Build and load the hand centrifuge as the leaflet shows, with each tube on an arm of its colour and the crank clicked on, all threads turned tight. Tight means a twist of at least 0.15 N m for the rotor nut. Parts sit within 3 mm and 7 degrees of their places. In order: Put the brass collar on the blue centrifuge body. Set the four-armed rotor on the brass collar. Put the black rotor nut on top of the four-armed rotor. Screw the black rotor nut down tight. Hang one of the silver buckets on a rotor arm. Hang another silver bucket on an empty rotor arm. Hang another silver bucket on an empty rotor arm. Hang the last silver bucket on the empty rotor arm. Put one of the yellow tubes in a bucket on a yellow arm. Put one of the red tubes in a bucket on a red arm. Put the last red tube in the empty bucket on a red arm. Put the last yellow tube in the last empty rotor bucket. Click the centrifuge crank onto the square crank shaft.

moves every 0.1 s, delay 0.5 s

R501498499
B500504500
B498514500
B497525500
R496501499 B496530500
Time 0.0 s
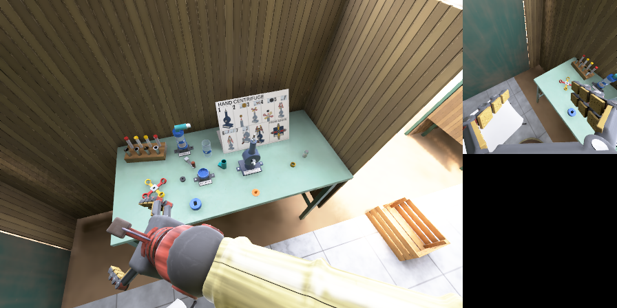C554 R441621279432568527529492595132e578534224

B497528499
B498519499
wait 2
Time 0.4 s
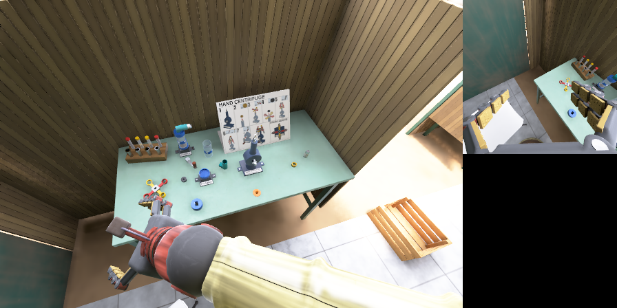C554 R441620279432568527529492595132e577534224

B500501500
B500503500
B499504500
B499505500
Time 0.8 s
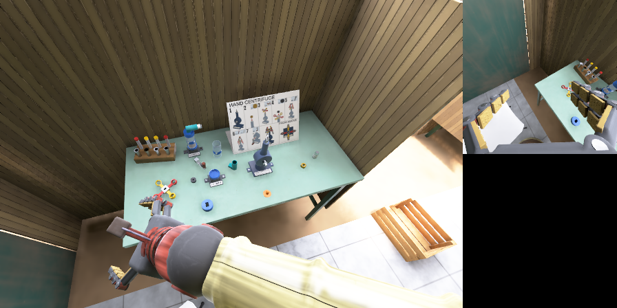C554 R443621279433569527529492595132e581534224

B499506500
B500507500
B499507500
B499508500
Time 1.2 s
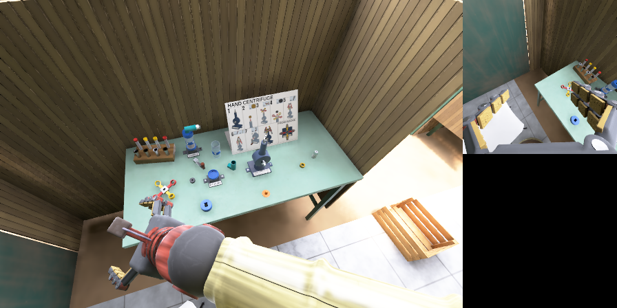C554 R441621279432568527529492595132e577535224

B499509500
B499510500
B499510500
B499510500
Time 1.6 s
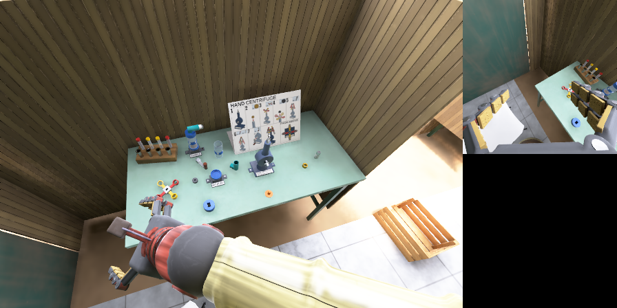C554 R442621279432568527529492595132e579534224

B499510500
B499511500
B499511500
B498511500
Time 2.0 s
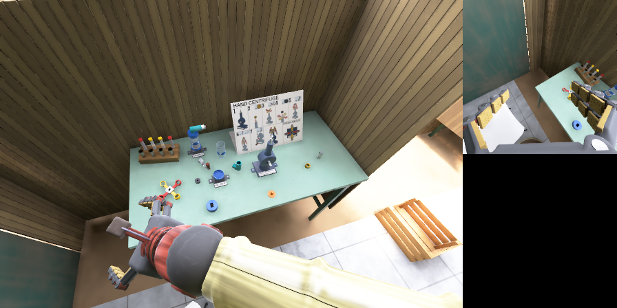C554 R441621279432568527529492595132e578534224

B498511500
B499510500
B499510500
B499510500
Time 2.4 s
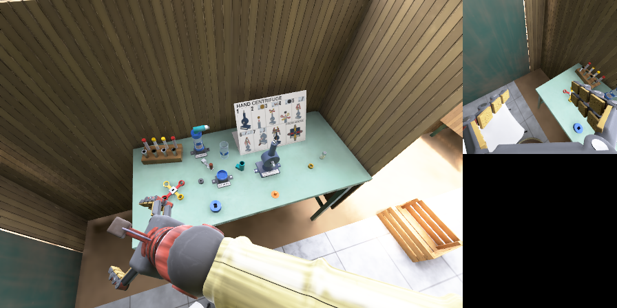C554 R441621279432568527529492595132e579534224

B499509499
B499508500
B499508500
B499507500
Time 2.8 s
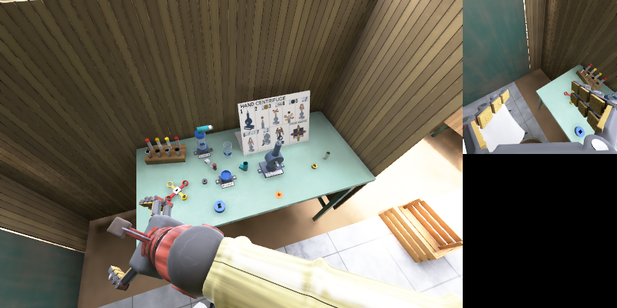C554 R442621279432568527529492595132e579534224

B499506500
B500505500
B500504500
B500503500
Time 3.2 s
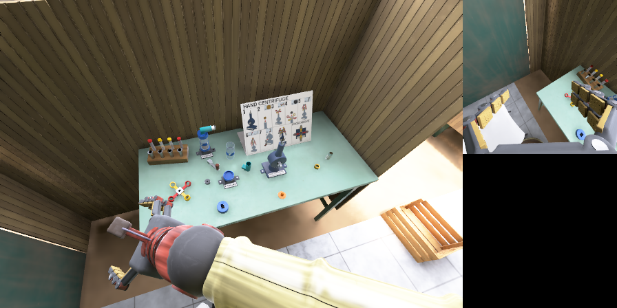C554 R442621279432568527529492595132e579534224

B499502500
hold
hold
hold
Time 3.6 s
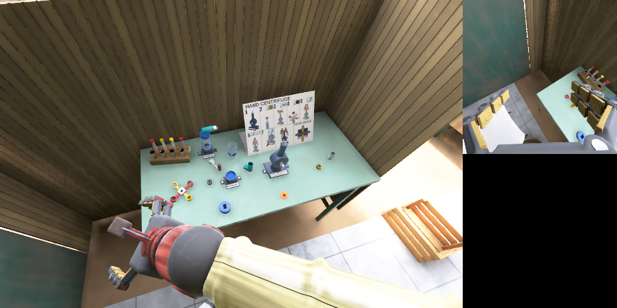C554 R442621279432568527529492595132e579534224

B500501500
hold
B500502500
hold
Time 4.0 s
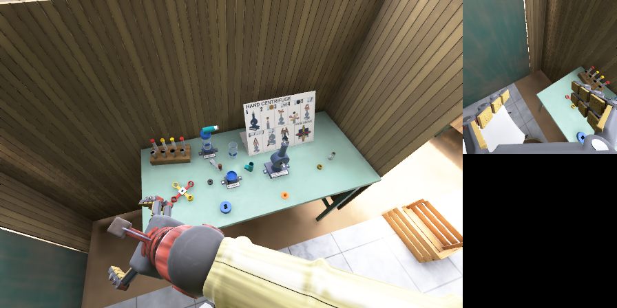C554 R442621279432568527529492595132e578534224

B500502500
B500503500
B500503500
B500503500
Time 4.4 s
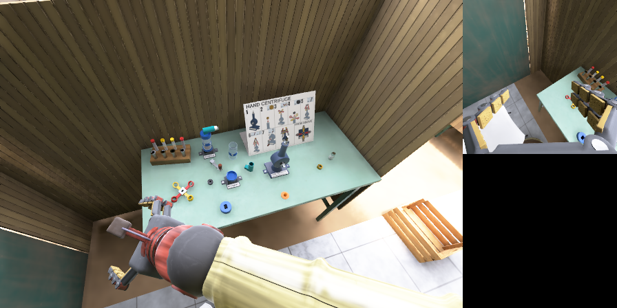C554 R441621279432568527529492595132e578534224

B499504500
B499504500
B500504500
B500504500
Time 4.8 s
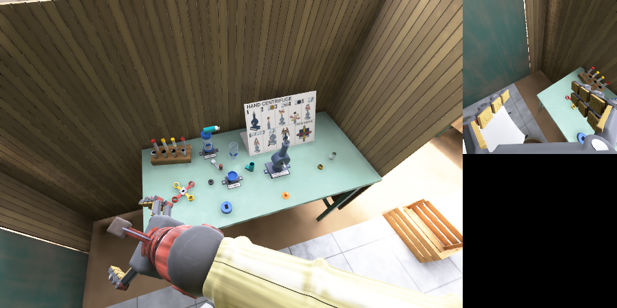C554 R441621279432568527529492595132e578534224

B499505500
B499505500
B499505500
B500505500
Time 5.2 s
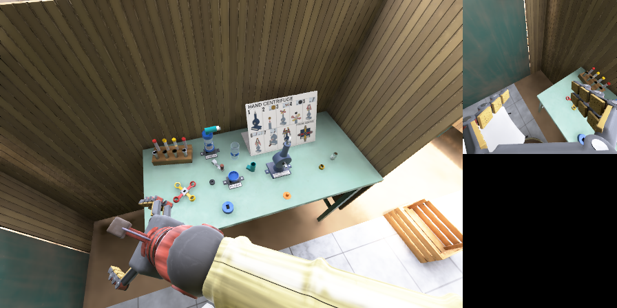C554 R442621279432568527529492595132e578534224

B500505499
B500500500
hold
hold
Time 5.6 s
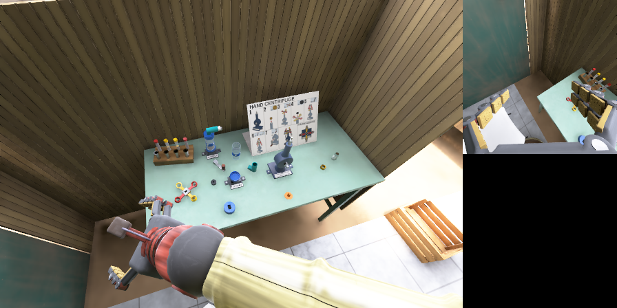C554 R441621279432568527529492595132e578534224

hold
hold
hold
hold
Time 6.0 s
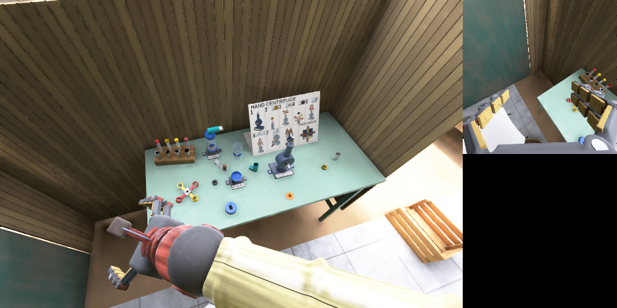C554 R442621279432569527529492595132e579534224

hold
hold
hold
hold
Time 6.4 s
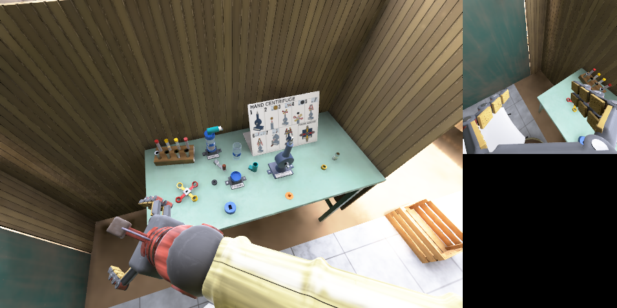C554 R441621279432568527529492595132e578534224

hold
hold
hold
hold
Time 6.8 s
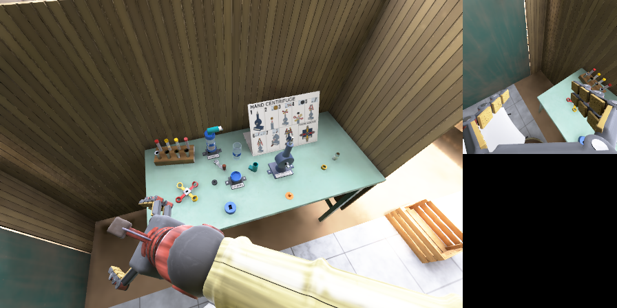C554 R442621279432568527529492595132e578534224

hold
B500499500
B500497500
B501495500
B501495500
B500501500
R500501499
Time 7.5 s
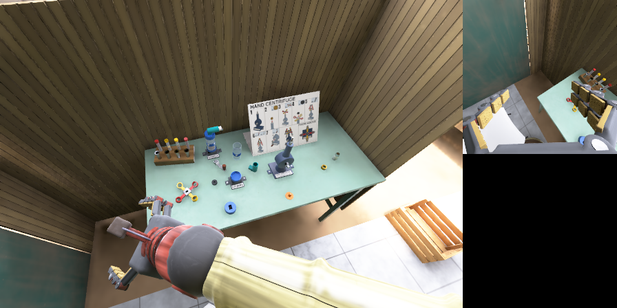C554 R442621279432568527529492595132e578534224

R497507499e498506501
R499512499e500513500
R503514499e501519500
R504517499e500520500
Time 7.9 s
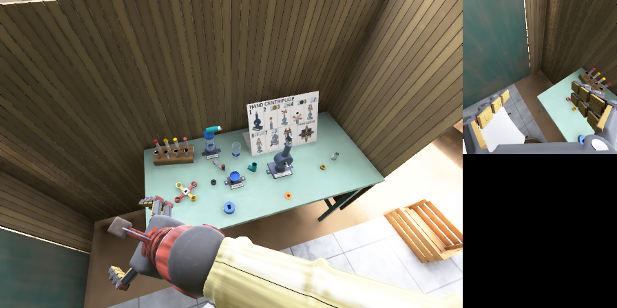C554 R442621279432568527529492595132e578534224

R502523499e497520501
R500525499e496520502
R499522499e497520501
R501519499e499520500
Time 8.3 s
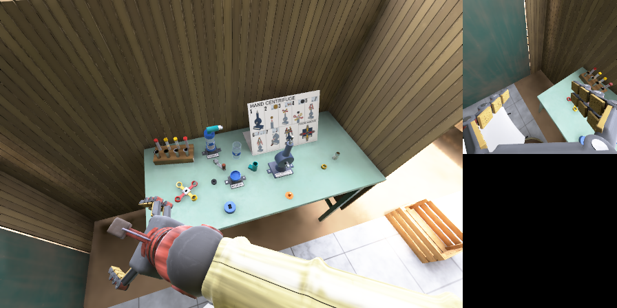C554 R442622279432569527529492595132e579534224

R502517499e500520500
R502518499e499520500
R501518499e499520501
R500519499e498520501
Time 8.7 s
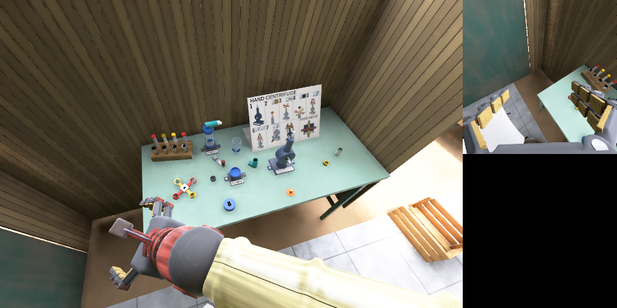C554 R441623279432568527529492595132e577534224

R501519499e499520501
R501518499e500520500
R501518499e500520500
R501519499e499520501
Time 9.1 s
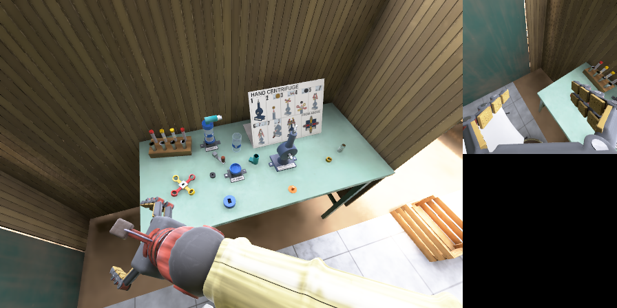C554 R442623279432568527529492595132e577534224

R501520499e499520501
R501519499e499520500
R501518499e500520500
R501518499e499520500
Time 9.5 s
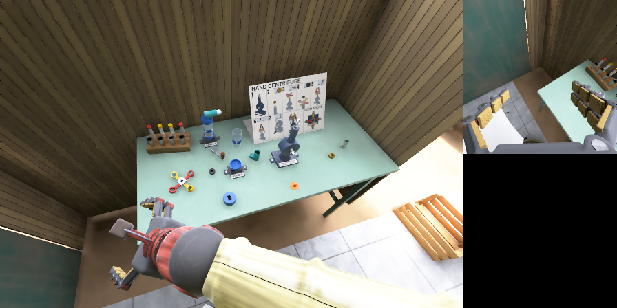C554 R442623279432568527529492595132e577534224

R501518499e499520500
R501518499e499520500
R501518499e499520500
R501516499e500520500
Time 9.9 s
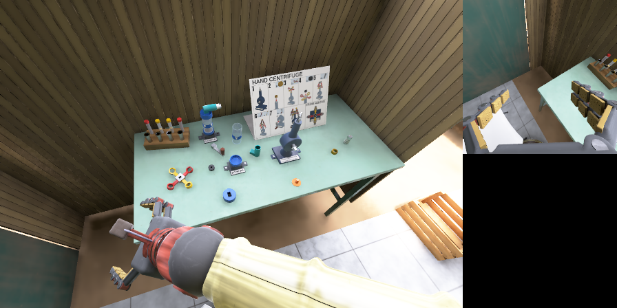C554 R441623279432568527529492595132e577534224

R501512499e502520499
R501506499e501513500
hold
hold
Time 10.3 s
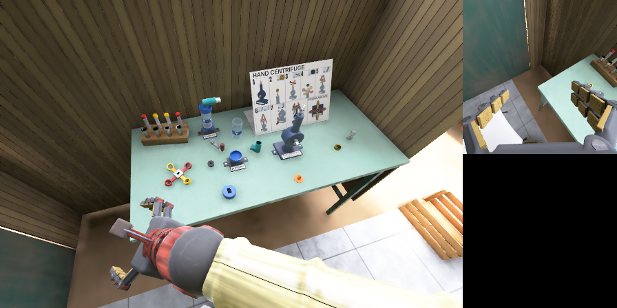C554 R441623279432568527529492595132e577534224

hold
hold
hold
R512501506503499498460
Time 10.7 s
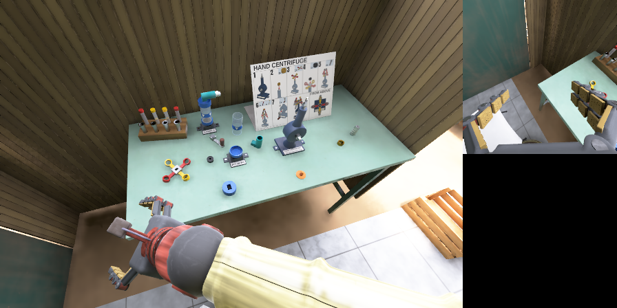C554 R442621279432569527529492595132e578534224

R524503513507499496460
R536504520510499494460
R544505526511498491500
R548506529512499489460
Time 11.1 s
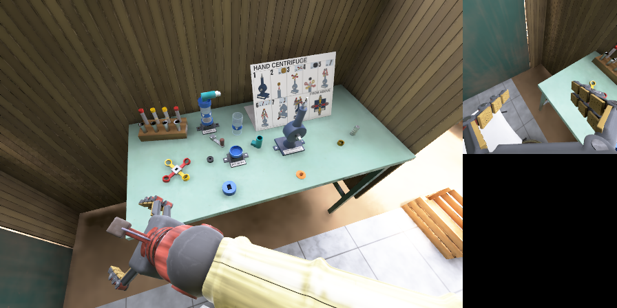C554 R441621279432568527529492595132e578534224

R549507529512500489460
R549506530511500488460e505512471
R549506530511500488460
R549506530510501487460
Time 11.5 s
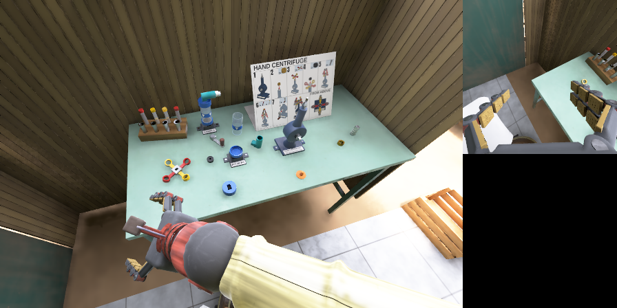C554 R450623284435569531527482595127e582536220

R550505530509501487460
R550506530508501486500
R550507529507501486500
R550506530507501485500
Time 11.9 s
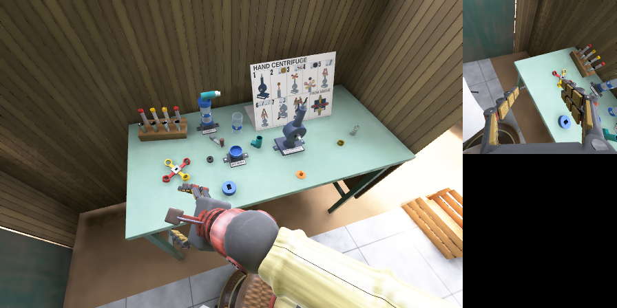C554 R470625296445572542520463591093e586540208

R551506530506501485500
R551506529504501485500
R550507529503501485500
R550507529503500485500
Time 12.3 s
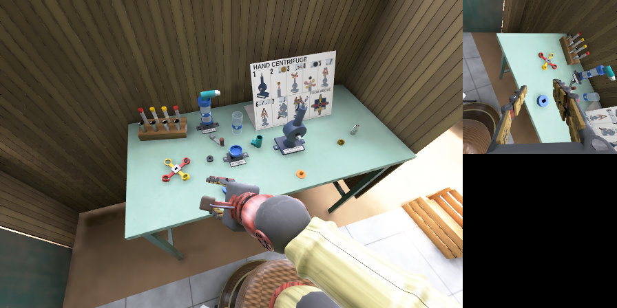C554 R490627308458575551512449585056e580542196

R550506529503499485500
R551506529501499486500
R551507529500498486500
R551507528500497486500
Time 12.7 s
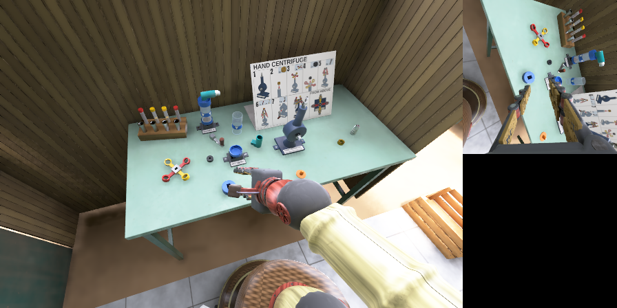C554 R510630320473578556501442581044e568541192

R550506528499496486500
R550506527498495486500
R550507527498495486500
R550507527498494487500
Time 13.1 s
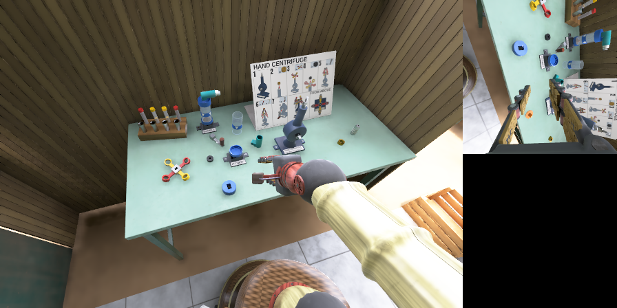C554 R530634332487581558487441580044e555537198

R549507527497493487500
R549507527496492487500
R549508527496492488500
R549508527496491488500
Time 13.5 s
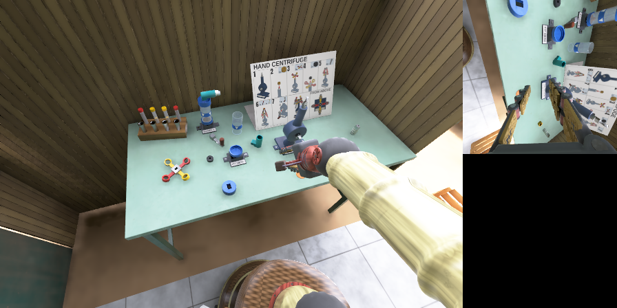C554 R551637344499583555471447579044e547533213

R548507527496490489500
R548507528495489489500
R548508527495489489500
R548510527495489490500
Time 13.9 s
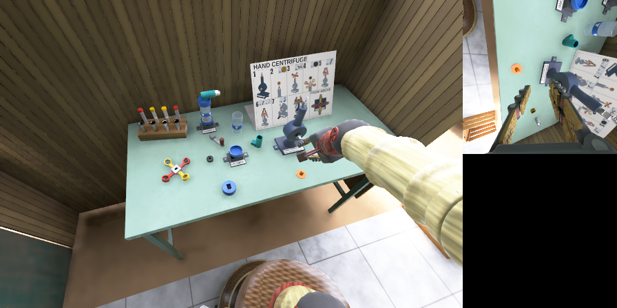C554 R571640356508585551453458578044e547531230

R547510527495488490500
R547510527495487490500
R546512527494487491500
R543515526494487492500
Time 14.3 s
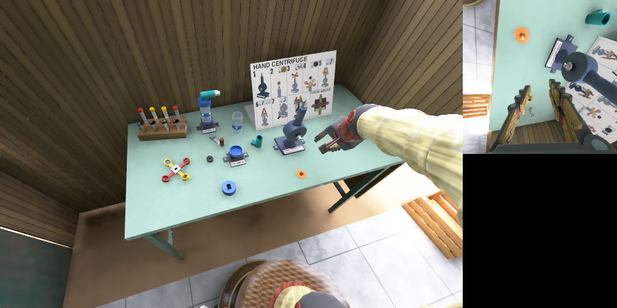C554 R591644367513588547436471572044e553532249

R537518523495487492500
R524517516497491494500
R513514509499495497500
R505508504
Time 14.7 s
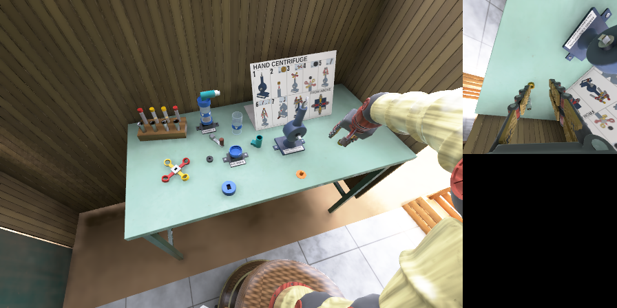C554 R610649379517589542421487560044e562536266

R501505501
hold
R499501500
R500500500
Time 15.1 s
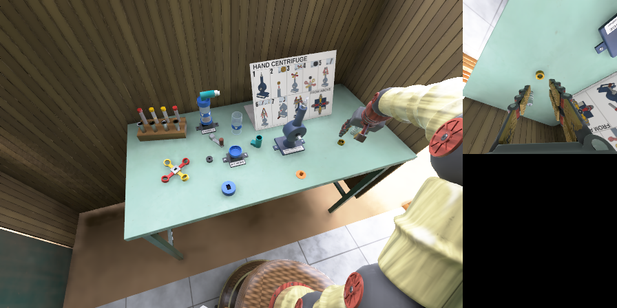C554 R625657388518591537411499546044e570543279

hold
hold
hold
hold
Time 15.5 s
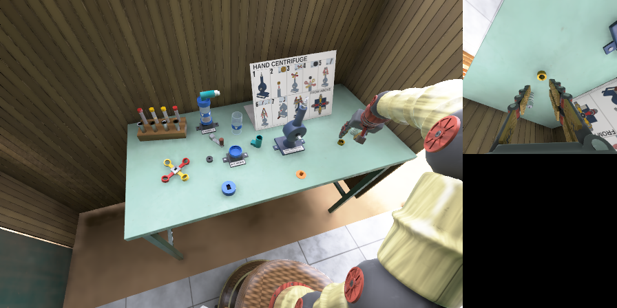C554 R627660389518591538411500545044e572544282

hold
R499497498
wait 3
R499507501500500499500
R499516503
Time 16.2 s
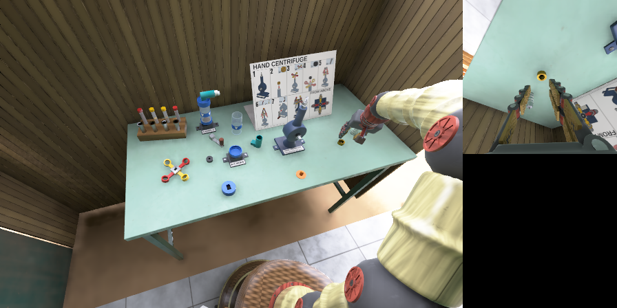C554 R627660389519591538411500545044e572544282

R498522504
R499520504
R500516503
R500512502501500500477
